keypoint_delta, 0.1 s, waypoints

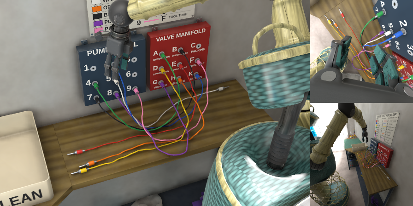R -128 855 1214, -13 99 7, 42 -1 91, 56. Base. Camera 2007, 1 64 77, 100 -1 0

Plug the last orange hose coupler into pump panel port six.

R462532448519500485487500496 B499500500
